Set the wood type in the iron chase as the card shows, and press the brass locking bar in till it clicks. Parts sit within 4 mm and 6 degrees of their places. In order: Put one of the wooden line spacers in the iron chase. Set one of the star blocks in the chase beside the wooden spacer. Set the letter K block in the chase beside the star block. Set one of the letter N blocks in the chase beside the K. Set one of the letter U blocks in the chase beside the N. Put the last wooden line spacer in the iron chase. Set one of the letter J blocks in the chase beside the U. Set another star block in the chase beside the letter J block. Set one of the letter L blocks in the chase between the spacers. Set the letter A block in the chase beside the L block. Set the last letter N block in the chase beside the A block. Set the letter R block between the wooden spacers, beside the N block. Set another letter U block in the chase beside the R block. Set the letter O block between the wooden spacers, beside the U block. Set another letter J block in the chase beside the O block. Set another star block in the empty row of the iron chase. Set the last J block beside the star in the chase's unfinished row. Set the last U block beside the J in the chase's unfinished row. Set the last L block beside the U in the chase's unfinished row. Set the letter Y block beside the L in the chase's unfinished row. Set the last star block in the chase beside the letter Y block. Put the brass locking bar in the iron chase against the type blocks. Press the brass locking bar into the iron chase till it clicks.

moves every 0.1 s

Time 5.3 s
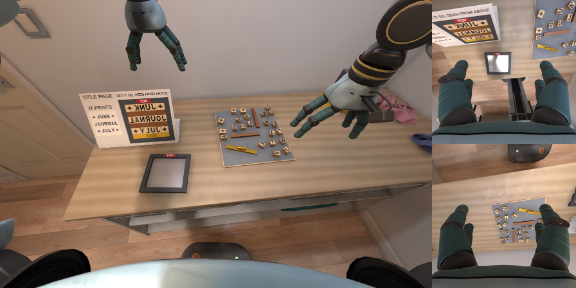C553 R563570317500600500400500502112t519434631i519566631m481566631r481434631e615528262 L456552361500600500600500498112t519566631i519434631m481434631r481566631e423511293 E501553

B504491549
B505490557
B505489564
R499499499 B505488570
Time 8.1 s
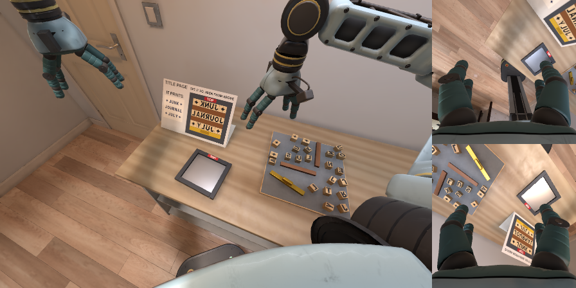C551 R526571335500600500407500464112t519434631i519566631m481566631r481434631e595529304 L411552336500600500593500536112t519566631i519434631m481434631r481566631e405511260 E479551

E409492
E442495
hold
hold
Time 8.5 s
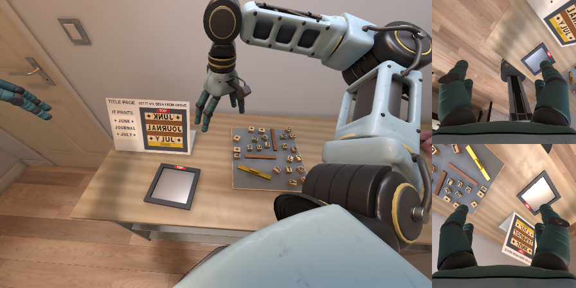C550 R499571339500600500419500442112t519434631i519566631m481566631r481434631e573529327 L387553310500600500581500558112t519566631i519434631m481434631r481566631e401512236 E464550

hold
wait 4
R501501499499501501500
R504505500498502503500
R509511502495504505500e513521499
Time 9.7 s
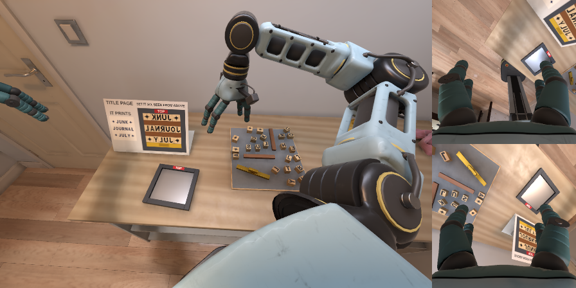C550 R504578341490599492414487451112t519434631i519566631m481566631r481434631e583542324 L387553310500600500581500559112t519566631i519434631m481434631r481566631e401511235 E464550

R564528514496525503500e545526458
R573524512499527498500e543513451 Le501500502
R577518509502526493500e537500448
R577511505504523489500e530487450
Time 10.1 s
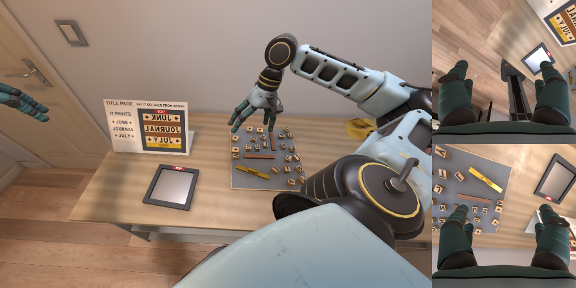C550 R529589347485598491403483482112t519434631i519566631m481566631r481434631e598549307 L387553310500600500581500559112t519566631i519434631m481434631r481566631e401512235 E464550

R569503503505520487500e522480457
R555498500505515487500e514479467
R538496499504510489500e507482479
R521496499
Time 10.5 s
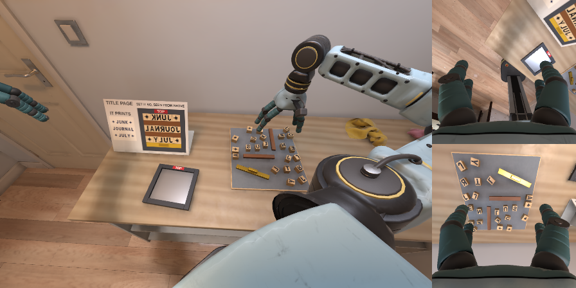C550 R550589348497600499400497502112t519434631i519566631m481566631r481434631e605542294 L386553310500600500581500559112t519566631i519434631m481434631r481566631e401512236 E464550

hold
hold
hold
hold
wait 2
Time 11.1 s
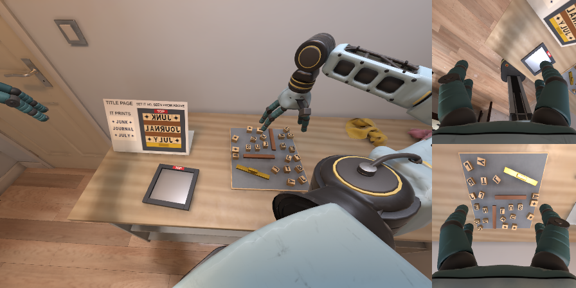C550 R552589348500600500400500503112t519434631i519566631m481566631r481434631e605541293 L386553310500600500581500559112t519566631i519434631m481434631r481566631e401512236 E464550

R499499497
hold
hold
hold
R500499498t500501500i500499500m500502499r500498499
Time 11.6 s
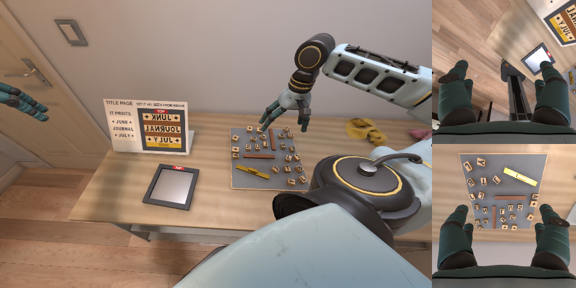C550 R552589348500600500400500503112t519434631i519566631m481566631r481434631e605541293 L386553310500600500581500559112t519566631i519434631m481434631r481566631e401512236 E464550

Rt500511501i500496500m500513494r500487494
Rt500524504i500484504m500520489r500480489
Rt500534503i500478505m500519488r500481488
Rt500531499i500478504m500516489r500484489
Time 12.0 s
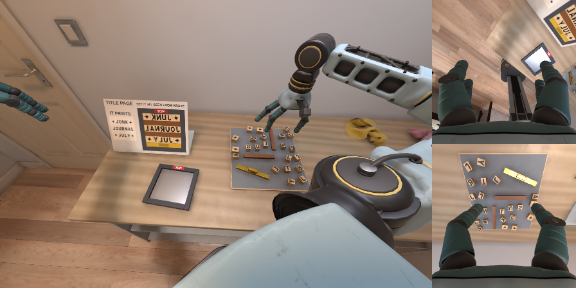C550 R552589348500600500400500503079t519458635i519553634m481582623r481418623e605541293 L386553310500600500581500559112t519566631i519434631m481434631r481566631e401512236 E464550

Rt500521496i500480501
Ri500486500
Ri500489498
Ri500491498
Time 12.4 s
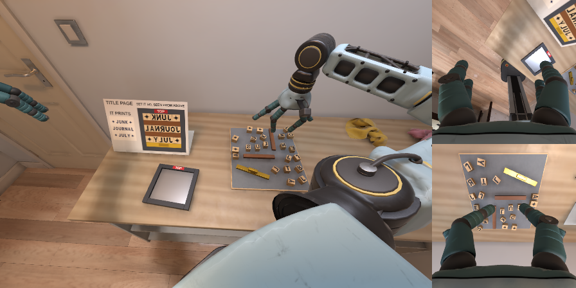C550 R552589348500600500400500503039t519478631i519533635m481592615r481408615e605541293 L386553310500600500581500559112t519566631i519434631m481434631r481566631e401512236 E464550

Ri500492498
Ri500492497
Ri500493497
hold
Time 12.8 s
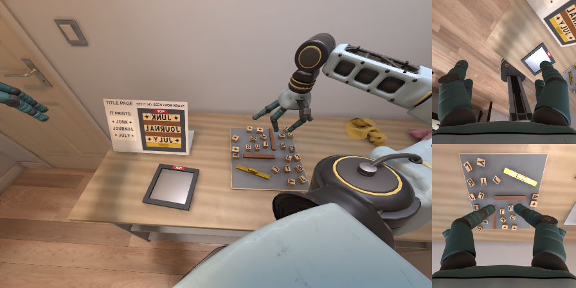C550 R552589348500600500400500503028t519478631i519523632m481592615r481408615e605541293 L386553310500600500581500559112t519566631i519434631m481434631r481566631e401512236 E464550

hold
R498505499500507500500
R496513501500515500500
R493524503500526500500
